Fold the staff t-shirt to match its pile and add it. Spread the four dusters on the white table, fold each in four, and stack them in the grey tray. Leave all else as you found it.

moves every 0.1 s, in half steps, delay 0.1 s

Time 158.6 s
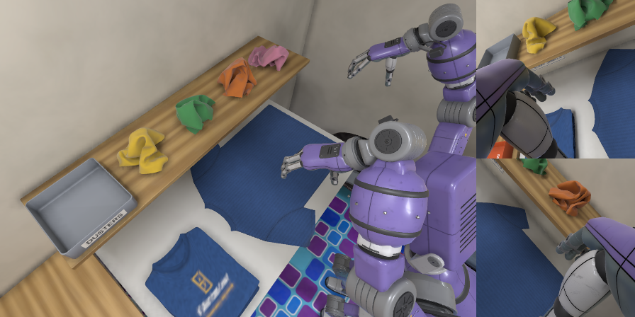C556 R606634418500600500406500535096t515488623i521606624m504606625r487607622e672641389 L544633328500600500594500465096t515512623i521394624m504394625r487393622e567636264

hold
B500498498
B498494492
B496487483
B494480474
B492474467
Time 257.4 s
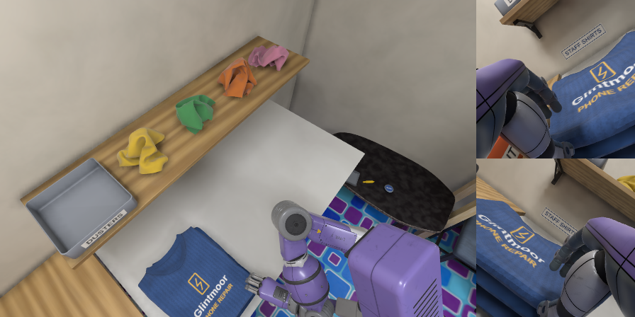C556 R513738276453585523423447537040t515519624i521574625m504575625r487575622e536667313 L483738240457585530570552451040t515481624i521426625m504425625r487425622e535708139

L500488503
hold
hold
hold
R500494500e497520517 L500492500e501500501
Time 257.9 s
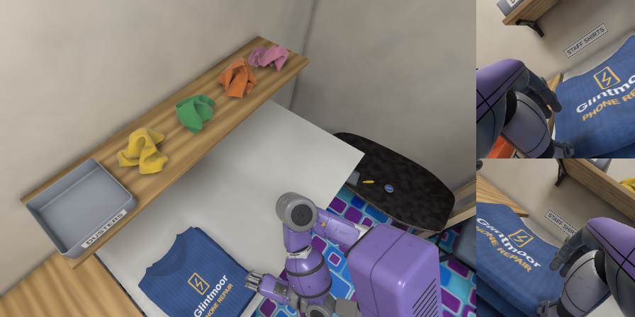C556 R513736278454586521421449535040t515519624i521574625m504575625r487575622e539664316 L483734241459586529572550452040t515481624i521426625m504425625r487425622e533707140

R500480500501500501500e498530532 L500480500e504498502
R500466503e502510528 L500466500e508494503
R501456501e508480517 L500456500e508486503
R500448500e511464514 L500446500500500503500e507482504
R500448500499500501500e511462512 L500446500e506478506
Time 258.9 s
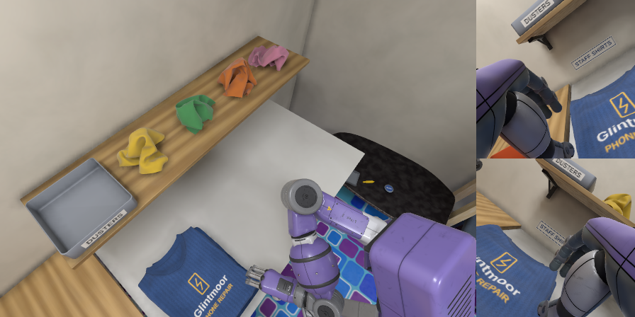C556 R513716278453586521422448535040t515519624i521574625m504575625r487575622e542656324 L483714241458586529571551452040t515481624i521426625m504425625r487425622e535699142

R500458500e508466506 L500456500e506472506
R500456500e510468507 L500456500e507472504
R500456500e508470509 L500456500e507472504
R500456500e511470509 L500456500e508472506
R500454500e511472509 L500456500e510472507
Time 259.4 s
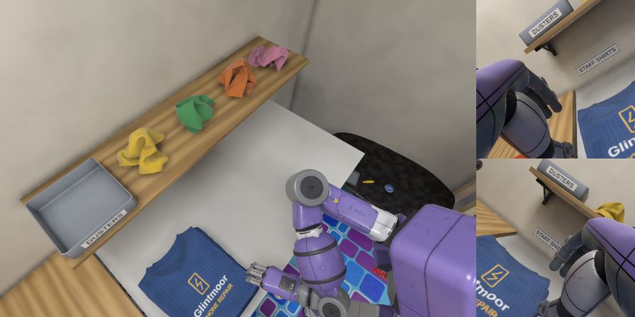C556 R513705278453586521422448535040t515519624i521574625m504575625r487575622e544647326 L483703241458586529571551451040t515481624i521426625m504425625r487425622e537692143

R500456500e512474510 L500458500e511474509
R501466501e511478509 L500466500e514478509
R500478500e511482506 L500478500e517486509
R500494500e507496504 L500494500500500497500e514502509
R500502500 Le506510506
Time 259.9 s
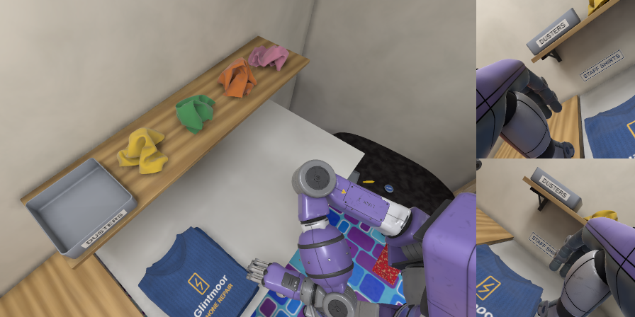C556 R513695278453586521422448535040t515519624i521574625m504575625r487575622e547641328 L483694241458586529571551451040t515481624i521426625m504425625r487425622e540686145

L500502500
R500496500500500500500
hold
hold
B502497494
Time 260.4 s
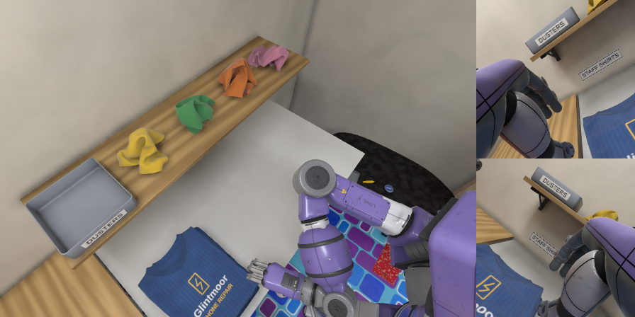C556 R514696278453586521422449535040t515519624i521574625m504575625r487575622e547642328 L483694241459586529572550451040t515481624i521426625m504425625r487425622e541687146

B507491482
B513483467
L497500506 B519475453
B523469442
B525466436
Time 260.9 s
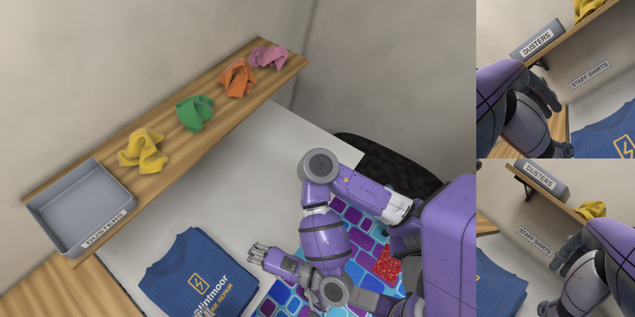C556 R514696293455586525425448541040t515519624i521574625m504575625r487575622e552642341 L481694258461586532567550446040t515481624i521426625m504425625r487425622e531687159

B525464433
B525464433
B524466435
B521471443
B517477455
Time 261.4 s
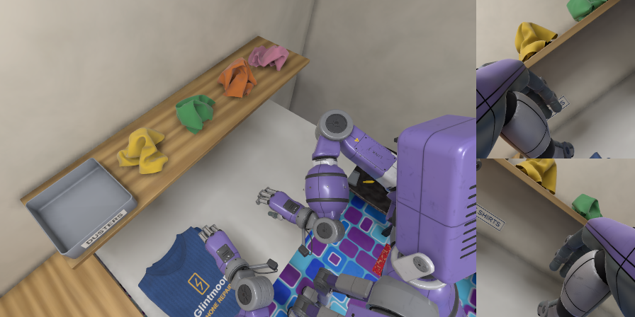C556 R523696337462586535437449558040t515519624i521574625m504575625r487575622e571642374 L483694311470586540553550432040t515481624i521426625m504425625r487425622e508687202

B512484470
B506492485
hold
hold
hold
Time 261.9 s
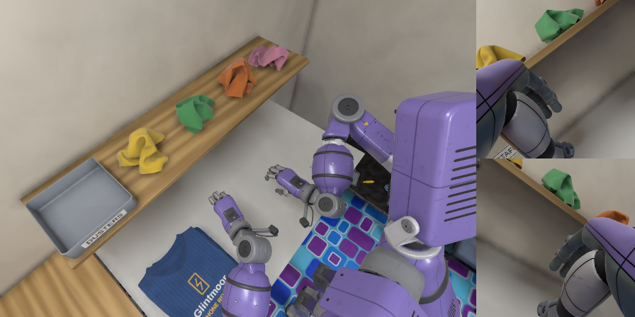C556 R530696354465586538442449564040t515519624i521574625m504575625r487575622e582642386 L488694333474587543546550427040t515481624i521426625m504425625r487425622e502687222

hold
hold
R497504517497496500500t500496500i500504500m500504500r500504500 L496478498499498499500r500502500
R494508531494490500500t500490500i500510500m500510500r500510500 L493454493494496497500t500493499i500503500m500502500
R492512555490482498500 L489424494492492494500t500498500i500502500
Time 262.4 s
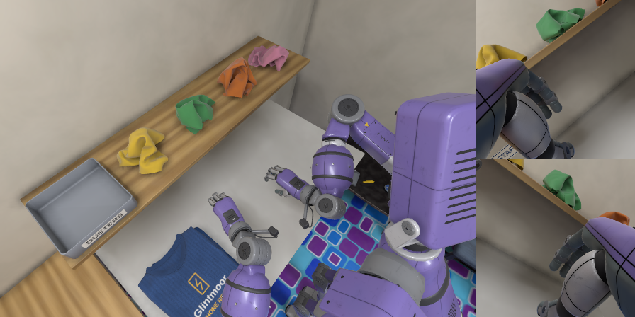C556 R530696354465586537442449563042t515518624i521575625m504575625r487576622e583641387 L487693331474587543547550427040t515481624i521426625m504425625r487425622e502686221

R490516570489478497500 L487408495489490491500t500493499i500504500
R494516580486476497500e629490554 L483400497487490493500t500502500i500501500m500501500
R499516578486476497500e630494544 L480406497487490493500i500499500
R509514577486474500500e631500530 L479410498489488491500i500499500
R517516573486474500500e628508522 L480420499489488491500i500499500
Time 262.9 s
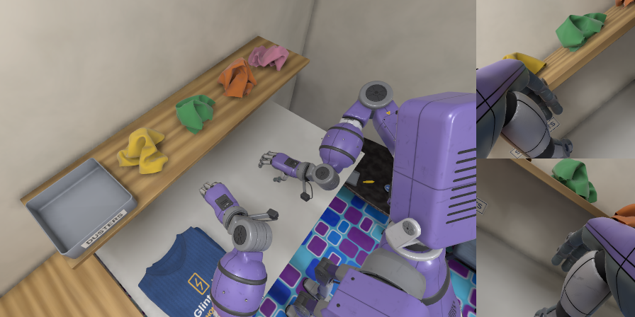C556 R528700371462590522430457556060t515509624i521584625m504584625r487585622e609639399 L483671330476592532555540427034t515477624i521429625m504427625r487427622e494676233

R528514570484476501500e630526512 L482424504489490494500
R538514563484478504500e626538502 L481432507490492496500
R546516563483480508500 L476436509493490496500
R551516562481482512500 L473444515496490496500
R554516565478484515500 L467446520499492499500
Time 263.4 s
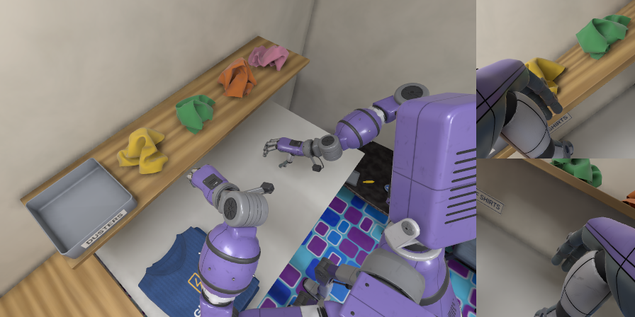C556 R535704387458591502420462546060t515509624i521584625m504584625r487585622e642645402 L478652330480595522564530429036t515479624i521428625m504428625r487427622e488664248

R558518567478486515500 L463448525499492499500
R562518571478484515500 L458452529499492499500
R562516577478484515500 L454456533499492499500
R562510579480484516500 L451462536497492500500
R562512577481486515500e514500492 L451466538497492500500
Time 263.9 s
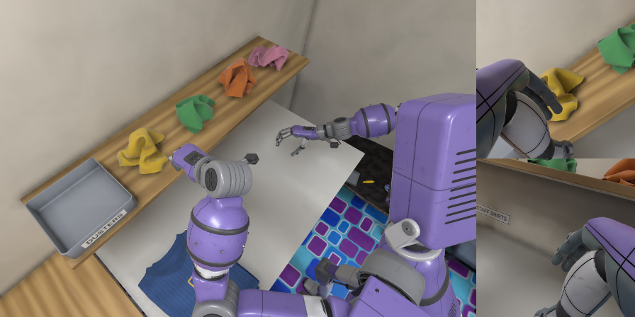C556 R550709404448583479419460542060t515509624i521584625m504584625r487585622e662650395 L468639337481596519570527434036t515479624i521428625m504428625r487427622e488653260

R555514564483488511500e509516495 L458474534500494500500
R541514546486490505500e497518500 L468484527500494500500
R522504526493494504500 L481492512
L493496504
L499502499501500501500
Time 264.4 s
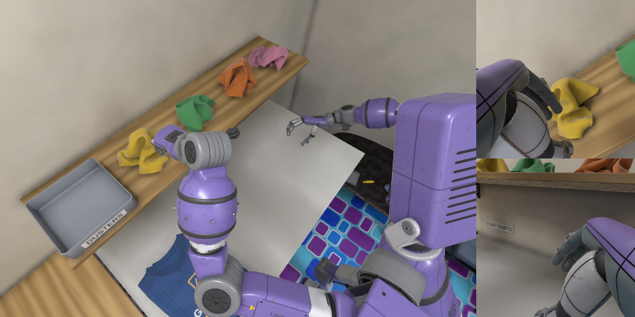C556 R562711418444574464418458539060t515509624i521584625m504584625r487585622e664652394 L459633344481597516573525437036t515479624i521428625m504428625r487427622e490646269

hold
hold
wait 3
L499500499
hold
R499500499
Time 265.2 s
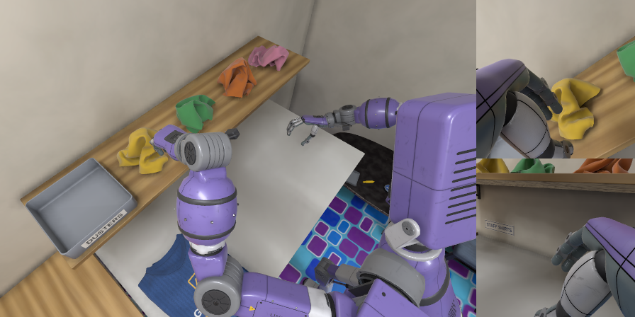C556 R562711418444574464419457539060t515509624i521584625m504584625r487585622e664652394 L459633344480597517573526437036t515479624i521428625m504428625r487427622e490647268

hold
hold
L490504510499494499500r500503500
L477510519499488496500t501491498i500505499m500503499
L461518532496482493500t500499500i500502500m500502500
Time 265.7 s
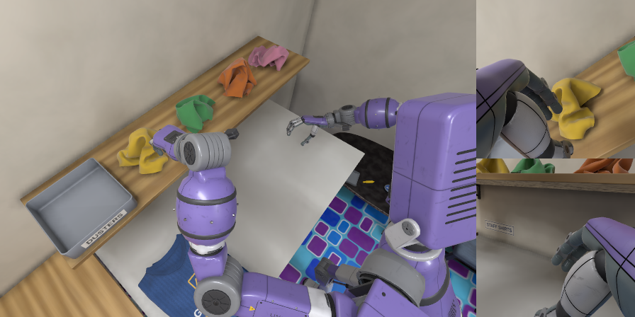C556 R562711418444574464419457539060t515509624i521584625m504584625r487585622e664652394 L458634344481597516574525438036t515479624i521428625m504428625r487427622e490646269

L452524537495478491500t500494500i500504500m500502500
L449530540493474490500t501483496i500510498m500505499
L451532538495474491500t500499500i500501500m500501500
L455536537495472491500t499506502i500497501
L458540534495472491500t499511503
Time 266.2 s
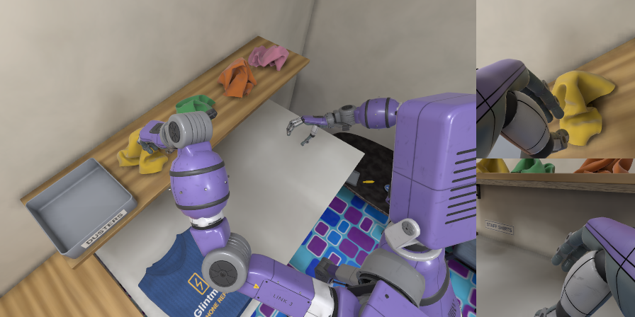C556 R562711418444574464419457539060t515509624i521584625m504584625r487585622e664652394 L447640353487599508587515453015t516465622i521437624m504433624r488430622e494642281

L461544529495474491500
L464544526496478490500
L468544522497482491500
L476540518499484493500
L487526510e561454552
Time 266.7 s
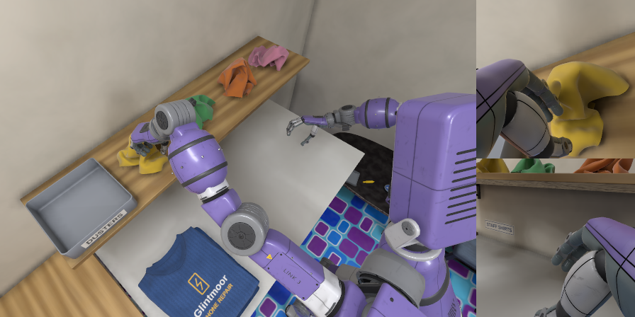C556 R562711418444574464419457539060t515509624i521584625m504584625r487585622e664652394 L438651360496600502596505472030t515476625i521431626m504431625r488430622e505634297

L497512503500496500500e537472528
L499502501e512492510
hold
R500500500
hold
